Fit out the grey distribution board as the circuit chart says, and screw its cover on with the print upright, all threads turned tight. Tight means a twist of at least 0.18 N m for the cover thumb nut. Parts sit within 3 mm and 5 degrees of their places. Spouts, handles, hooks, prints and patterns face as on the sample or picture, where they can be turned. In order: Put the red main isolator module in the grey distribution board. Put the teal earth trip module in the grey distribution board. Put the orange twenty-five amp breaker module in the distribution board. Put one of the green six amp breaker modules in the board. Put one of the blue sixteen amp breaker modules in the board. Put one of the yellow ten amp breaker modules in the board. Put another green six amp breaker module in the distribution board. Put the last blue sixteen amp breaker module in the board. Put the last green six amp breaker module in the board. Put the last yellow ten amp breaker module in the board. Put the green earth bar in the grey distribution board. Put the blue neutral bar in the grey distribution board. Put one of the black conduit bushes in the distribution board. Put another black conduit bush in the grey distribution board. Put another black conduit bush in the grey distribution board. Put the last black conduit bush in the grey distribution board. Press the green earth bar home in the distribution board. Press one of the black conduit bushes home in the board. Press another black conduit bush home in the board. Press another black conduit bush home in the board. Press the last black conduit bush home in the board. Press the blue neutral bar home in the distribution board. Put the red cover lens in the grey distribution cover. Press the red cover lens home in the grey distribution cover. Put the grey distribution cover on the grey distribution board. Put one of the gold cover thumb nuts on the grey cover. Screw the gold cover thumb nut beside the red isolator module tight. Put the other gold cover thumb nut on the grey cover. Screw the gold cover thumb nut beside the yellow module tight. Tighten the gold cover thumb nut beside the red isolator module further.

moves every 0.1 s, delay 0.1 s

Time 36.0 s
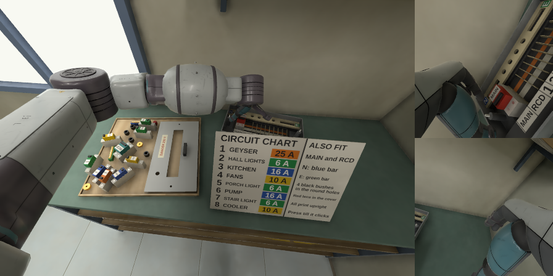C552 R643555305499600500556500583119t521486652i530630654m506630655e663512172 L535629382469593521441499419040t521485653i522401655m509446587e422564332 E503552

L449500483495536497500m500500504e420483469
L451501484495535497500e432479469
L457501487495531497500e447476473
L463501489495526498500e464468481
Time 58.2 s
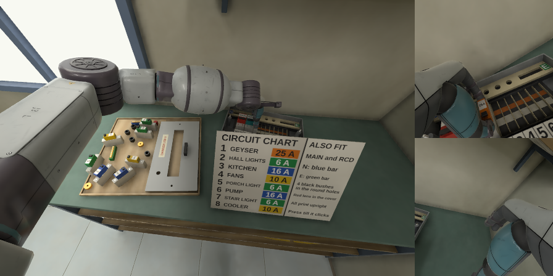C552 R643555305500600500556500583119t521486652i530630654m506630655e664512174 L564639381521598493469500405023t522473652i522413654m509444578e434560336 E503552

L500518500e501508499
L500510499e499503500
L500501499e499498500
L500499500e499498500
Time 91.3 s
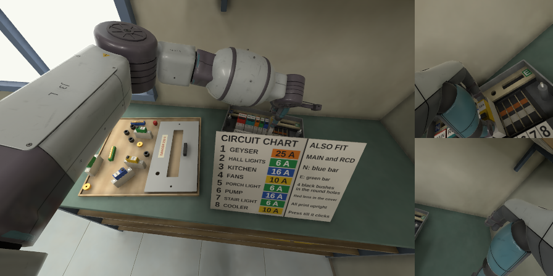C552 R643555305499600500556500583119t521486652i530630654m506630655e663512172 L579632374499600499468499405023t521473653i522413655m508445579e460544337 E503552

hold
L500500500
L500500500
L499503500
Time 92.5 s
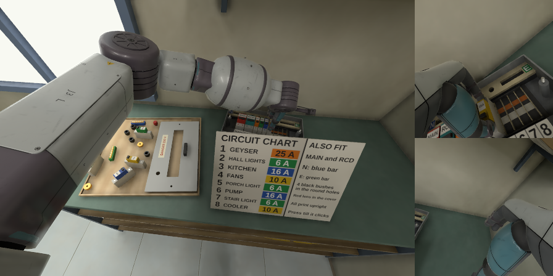C552 R643555305500600500556500583119t521486652i530630654m506630655e664512173 L579637375501600499469499405023t521473653i522413655m508445579e460548337 E503552

L500520500e503511499
L500523500
L499524500
L500522500
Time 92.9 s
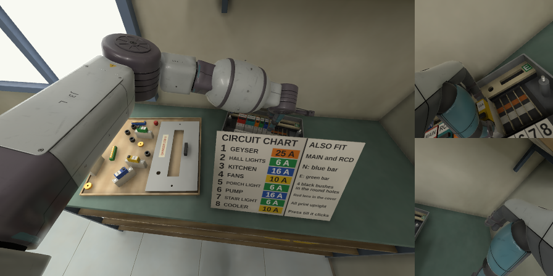C552 R644555305500600500556500583119t521486652i530630654m506630655e664512174 L580639376501600500469500405023t521473653i522414654m508445579e462549338 E503552

L500518500
L500509500
L500501500
L500499500
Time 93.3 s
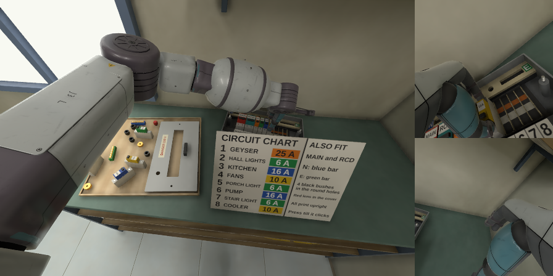C552 R643555305500600500556500583119t521486652i530630654m506630655e664512173 L579638375501600499469499405023t521473653i522414654m508445579e461549337 E503552

hold
L500500499
Le502496500
hold
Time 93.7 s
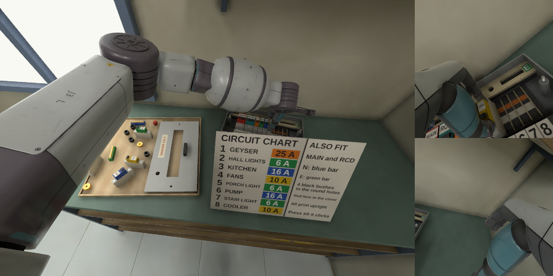C552 R643555305500600500556500583119t521486652i530630654m506630655e663512172 L579638375501600499469499405023t521473653i522413655m508445579e460548336 E503552

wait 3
L500500500t501492499i501508499
L500499500t499500500i500501500
L500498500t500501500i500499500
L500496500
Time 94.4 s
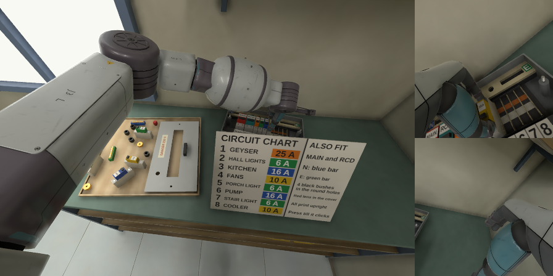C552 R643555305500600500556500583119t521486652i530630654m506630655e663512172 L579638375501600499469499405025t521474653i522413655m508445579e460547336 E503552

L499491500t500501500i500499500
L496487499500501500500
L487481499500503500500t500504500i499495500m500500501
L474477499500506500500t500507500i499490500m500501507e468481502
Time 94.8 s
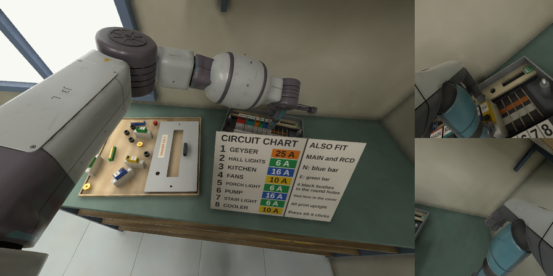C552 R643555305499600500556500583119t521486652i530630654m506630655e663512172 L578634375500600499468499405027t521476653i522411655m509445579e459545337 E503552

L457482499500511500500t500510500i499489500e448481500
L443492498499515500500t501509500i500491500m500500507e435486497
L434498498499517500500m500500507e426490492
L430500497499518500500m500500506e424491487
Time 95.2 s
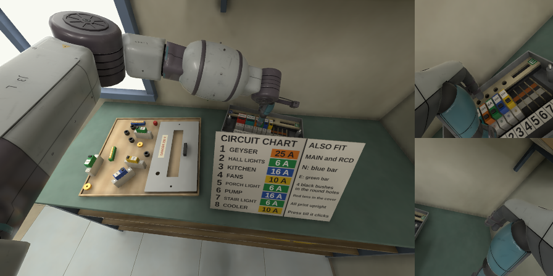C552 R643556305499600500556500583119t521486652i530630654m506630655e663512172 L561627375500600500455500411042t521485653i521399655m508446586e439539337 E503552

L429501497499518500500t500501500i500499500m500500504e426489482
L429502497499518500500m500500502e428488477
L429500497499519500500e435486474
L429501497499519500500e439485471
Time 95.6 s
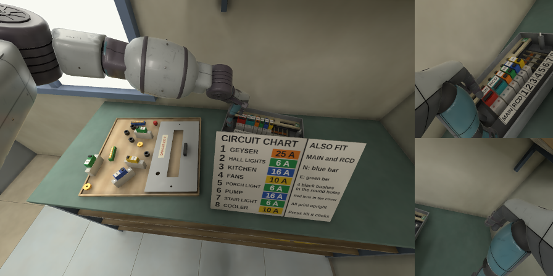C552 R643555305499600500556500583119t521486652i530630654m506630655e663512172 L532627374500600500433500426046t522488653i521397655m508446592e407534330 E503552

L431501497499518500500e446485470
L434501497499517500500
L437500498499516500500
L438501498499516501500e456513468
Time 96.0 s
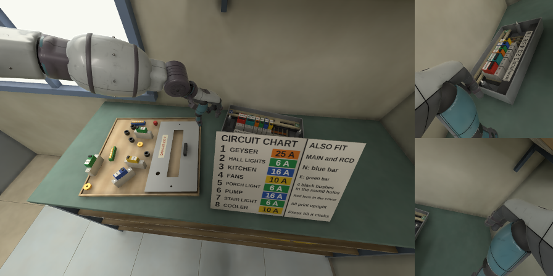C552 R643555305499600500556500583119t521486652i530630654m506630655e663512172 L502627373500600501415501447046t522488653i521397655m508446592e383529318 E503552

L437501498499516501500e456527465
L434502497498517500500e460528464
L431501497499518500500e465521465
L430501497499518500500e471516468
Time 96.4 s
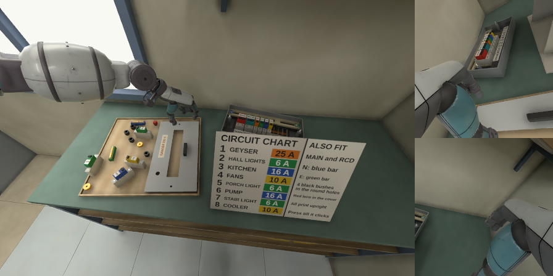C552 R643555305499600500556500583119t521486652i530630654m506630655e663512172 L475627372500600500405500469046t522488653i521397655m508446592e363537303 E503552

L430503497499518501500e476513471
L431501498499518500500e482509476
L436506497499517501500e487508482
L445509498499514501500e491506487
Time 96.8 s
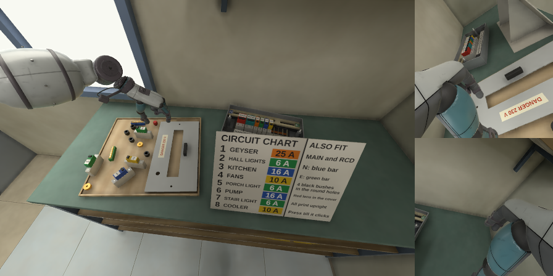C552 R643555305499600500556500583119t521486652i530630654m506630655e663512172 L445627372501600501400501496046t522488653i521397655m508446592e352542290 E503552

L460510499499511501500e496505494
L477507500499506501500
L490504500499503501500
L497502500
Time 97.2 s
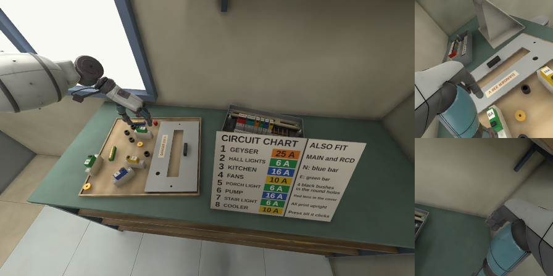C552 R643555305500600500556500583119t521486652i530630654m506630655e664512172 L428630371501600501401501512046t522488653i521397655m508446592e349544286 E503552

hold
hold
hold
hold
L499507500t500496500i500502500
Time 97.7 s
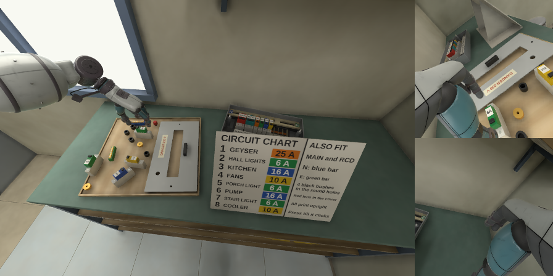C552 R643555305500600500556500583119t521486652i530630654m506630655e663512172 L427630371500600500401500513046t522488653i521397655m508446592e349545286 E503552

L499513500t500493500i500506500
L500518500t500490500i500509500
L500518500t500489500i501510500
L500514500t500490500i501510500
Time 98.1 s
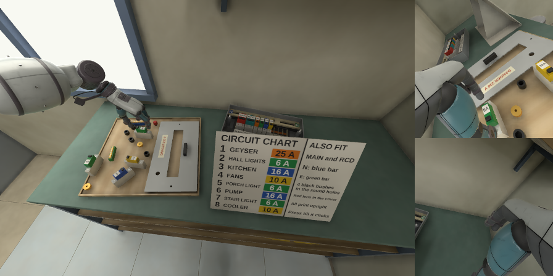C552 R643555305499600500556500583119t521486652i530630654m506630655e663512172 L427635371500600500401500513037t522481653i521402655m508446592e350547287 E503552

L500509500t500491500i501506500
Lt500498500i501506500
Li500504499
Lt501494498i501510498m500500497
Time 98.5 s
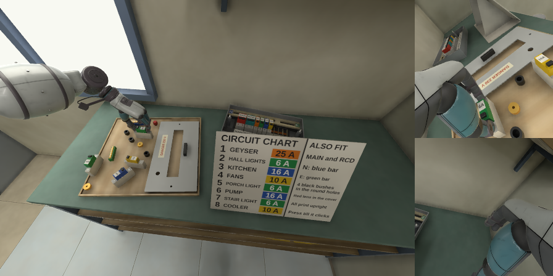C552 R643555305500600500556500583119t521486652i530630654m506630655e663512172 L427639371500600500401500513024t522473654i523410655m509446592e350549288 E503552

L499501500t501486497i502515497m500501496
Lt501485497i502515497m500500496
Lt501484497i502517496m500500496
Lm500500496
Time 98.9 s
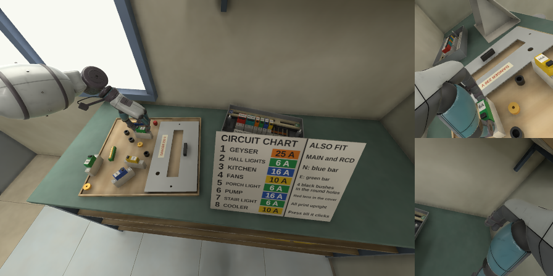C552 R643555305499600500556500583119t521486652i530630654m506630655e663512172 L427639371500600500401500513023t522473653i523413655m509446588e350549288 E503552

Lm500500496
L500497500m500500496
L500491500e499493499
L506479500500498500500m500500496e499489500
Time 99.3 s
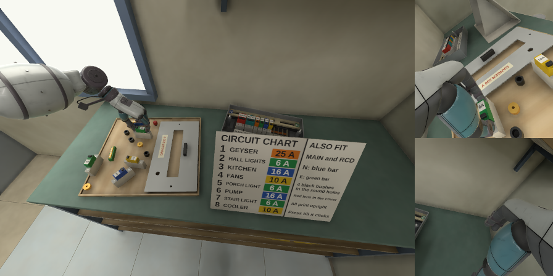C552 R643555305499600500556500583119t521486652i530630654m506630655e663512172 L427639371500600500401500513023t522473653i522413654m509446583e350548287 E503552

L515465500500496500500e497486497
L529459500500493500500e499484500
L545456501500489500500m500498499e504482507
L559464502500486500500e509483513
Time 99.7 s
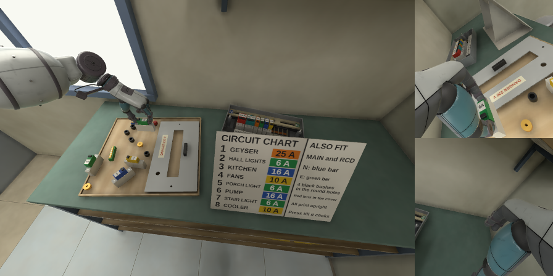C552 R643555305500600500556500583119t521486652i530630654m506630655e664512173 L436624371500600500400500504023t522473653i522413654m509446580e350543287 E503552

L566478502500484500500e515486520
L569490502500483499500e520487525
L570497502500482499500e525486530
L571500503501482499500e530484533
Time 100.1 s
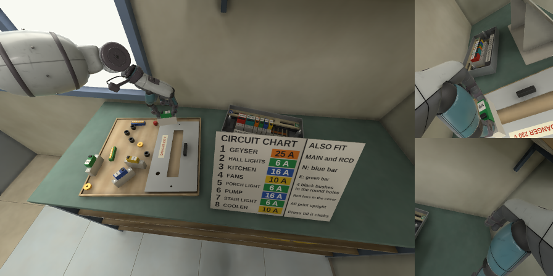C552 R643556305500600500556500583119t521486652i530630654m506630655e663512173 L464616372499600499402499480024t522473653i522413654m509444579e356536295 E503552

L571501502501482499500e536482535
L571498502501482499500e542478536
L571500501501483500500e547482537
L571502502501483500500e552489537
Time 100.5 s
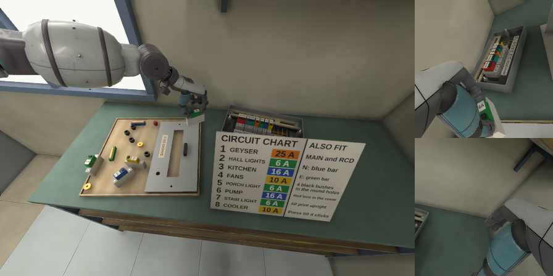C552 R643556305500600500556500583119t521486652i530630654m506630655e664512173 L495615372500600498411499455024t522473653i522413654m509444579e372528311 E503552

L571501503501482499500e555495535
L570500503501482499500e558502533
L570501502501483500500e562507531
L571500502501483500500e566509528
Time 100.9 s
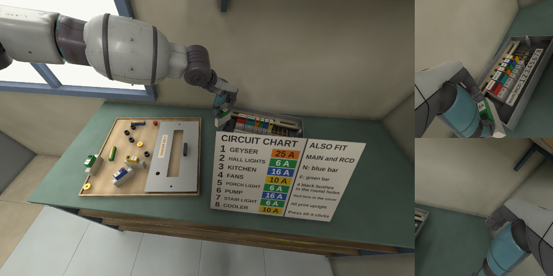C552 R643555305500600500556501583119t521486652i530630654m506630655e663512173 L525615372500600498426499433024t522473653i522413654m509444579e396524325 E503552

L572499503502482500500e569508524
L571501503502482500500e574509520
L571501502501482500500e577508515
L569500502501483500500e578509510
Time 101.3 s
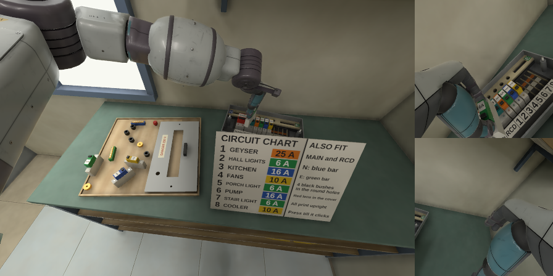C552 R643555305500600500556500583119t521486652i530630654m506630655e663512173 L555615373500600498446498416024t522473653i522413654m509444579e426528335 E503552

L564500502501484500500e573507504
L553503502501487500500e563508500
L538507501501490500500e546509498
L521517500501494500500e529515499
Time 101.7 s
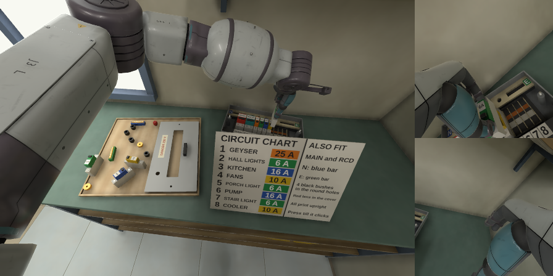C552 R643556305500600500556500583119t521486652i530630654m506630655e663512173 L581616373500600498465498406024t522473653i522413654m509444579e457530337 E503552

L508525502e515515499
L501530501
L500528500
L500523499
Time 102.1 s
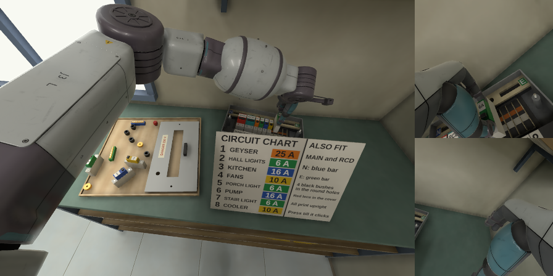C552 R643555305500600500556500583119t521486652i530630654m506630655e664512172 L585627373500600499468499405024t522473653i522413654m509444579e465537336 E503552

L500514501
L500506501
L499502500
hold
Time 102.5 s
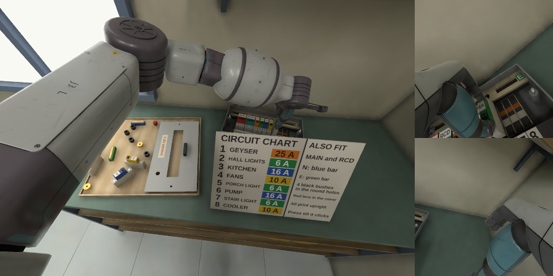C552 R643556305499600500556500583119t521486652i530630654m506630655e663512173 L585632373500600499468499405024t522473653i522413654m509444579e466542336 E503552

hold
hold
L500504501500499500500
L499507501
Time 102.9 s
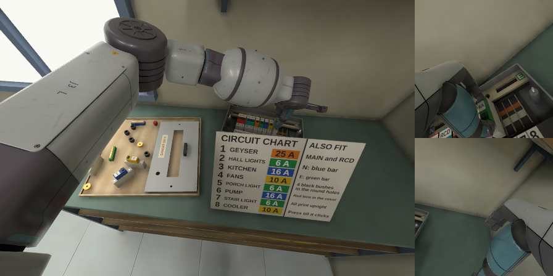C552 R643556305500600500556500583119t521486652i530630654m506630655e663512173 L584632373500600499468499405024t522473653i522413654m509444579e466542336 E503552

L498508500
L498506501e501500500
L499506500
L500507500
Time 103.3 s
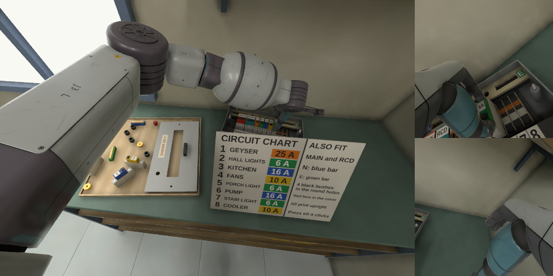C552 R643556305500600500556500583119t521486652i530630654m506630655e663512172 L584636373500600499469499405024t522473653i522413654m509444579e466544336 E503552

L500512500
L500515500
L500519500
L500523501
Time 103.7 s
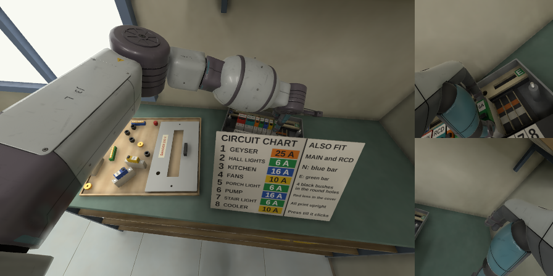C552 R643556305500600500556500583119t521486652i530630654m506630655e664512173 L584638374501600499469500405024t521473653i522414654m509444579e467545337 E503552

L500522500499500501500
L499524500e504510499
L500522499e503507500
L500518499
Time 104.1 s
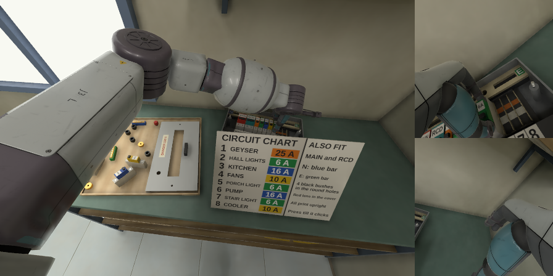C552 R644555306500600500556500583119t521486652i530630654m506630655e664512174 L585639375501600499469499405024t521473653i522414654m509444579e468547337 E503552

L500509499
L499501500
L500499499
L500500499
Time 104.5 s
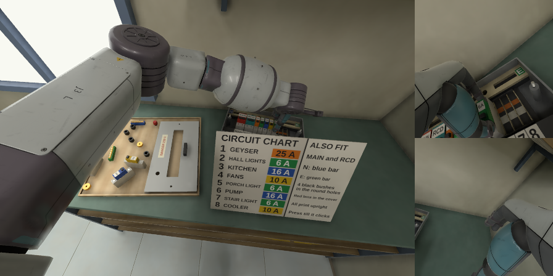C552 R643555305499600500556501583119t521486652i530630654m506630655e663512172 L584637373500600499469499405024t521473653i522414654m509444579e466545336 E503552

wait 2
L500500500t501488498i502512498
L500499500t500496499i500504499
L500497500t500501500i500499500
L499495500
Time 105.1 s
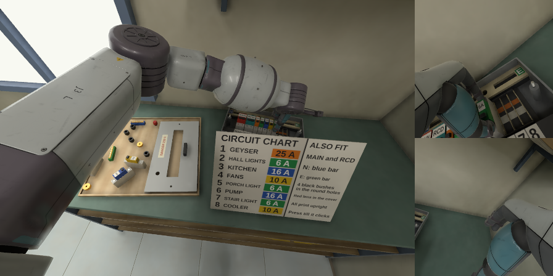C552 R643555305499600500556500583119t521486652i530630654m506630655e663512172 L584637373500600499469499405024t521473653i522413654m509444579e466545336 E503552

L495491499500501500500t500501500e494491501
L488485499500503500500i500499500e485486502
L473474498500508500500t500503500i500498500e465478503
L458466495499514500500t500506500i499494500m500501504e446473503
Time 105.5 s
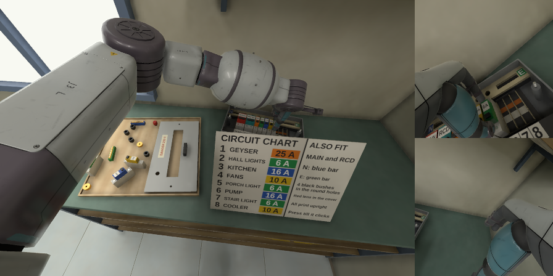C552 R643555305499600500556500583119t521486652i530630654m506630655e663512172 L581634373500600499467499406027t521475653i522410654m509444579e463541336 E503552

L444467494499519500500t500509500i499490500m500500507e429472499
L435476492499523500500t500510500i499489500m500500507e421477494
L432486490499526500500m500500507e420482488
L433497487498527500500t500504500i500496500m500501506e424487483
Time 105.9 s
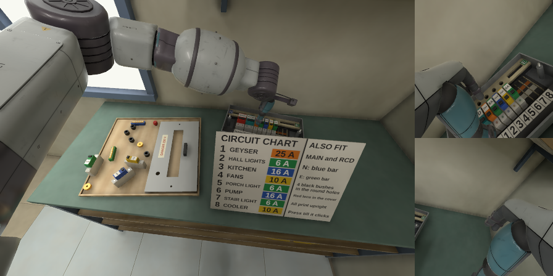C552 R643555305499600500556500583119t521486652i530630654m506630655e663512172 L560621371500600500443500418041t521484653i521400654m509444585e435530337 E503552

L439499487498527500500m500501505e433487480
L444501486498527500500e448481480
L450501486499525500500e456480480
L457500487499523500500e463489482
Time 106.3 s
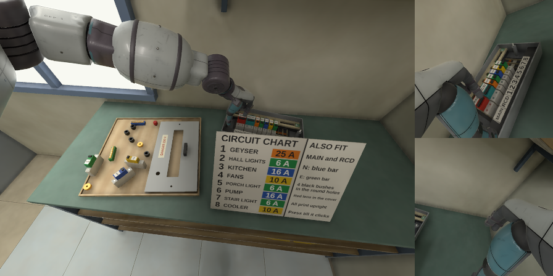C552 R643555305499600500556500583119t521486652i530630654m506630655e664512172 L533620366500600500416500447046t521488653i521397654m509446592e406524329 E503552

L460501487498522500500e465501483
L461502486498523500500e465511483
L461502485499524500500e466521483
L461501484499525500500e466527482
